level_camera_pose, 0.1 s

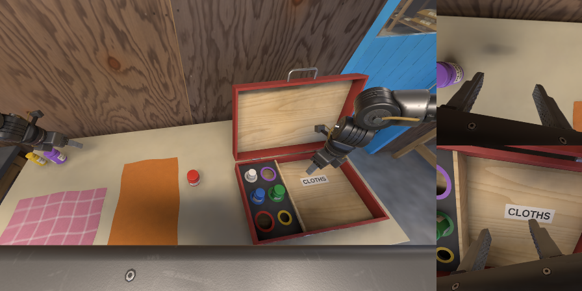R 370 548 295, 0 100 0, 87 0 50, 57. L -632 559 407, 3 93 37, 100 -1 -5, 74. Base. Head 0 54. Camera 675, 0 81 59, 100 0 0
R593637324500600500587500550057 L342640352503593537600499495074 B500500500 E500500

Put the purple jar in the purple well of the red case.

L327640352498593537600500505074
